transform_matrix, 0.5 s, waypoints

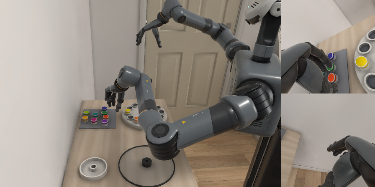R 546 -265 318, 0 0 -100, 100 0 0, 96, tips 17 -13 122, 29 106 124, 6 107 125, -18 107 121. L 616 37 89, 8 11 -99, -78 63 0, 36, tips 17 -21 124, 26 -72 124, 6 -73 125, -13 -40 66. Base. Camera 233 921 666, 25 -85 -47, -95 -30 4
right matrix: 0.001 1.000 0.000 0.546 1.000 -0.001 0.000 -0.265 0.000 0.000 -1.000 0.318; gripper: 0.096; thumb: 0.017 -0.013 0.122; index: 0.029 0.106 0.124; middle: 0.006 0.107 0.125; ring: -0.018 0.107 0.121
left matrix: -0.621 -0.780 0.084 0.616 -0.772 0.626 0.111 0.037 -0.139 0.004 -0.990 0.089; gripper: 0.036; thumb: 0.017 -0.021 0.124; index: 0.026 -0.072 0.124; middle: 0.006 -0.073 0.125; ring: -0.013 -0.040 0.066
base: 0.000 0.000 0.000

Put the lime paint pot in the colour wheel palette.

left matrix: -0.602 -0.784 0.150 0.760 -0.759 0.620 0.198 0.043 -0.248 0.006 -0.969 0.060; gripper: 0.035; thumb: 0.017 -0.020 0.124; index: 0.026 -0.073 0.124
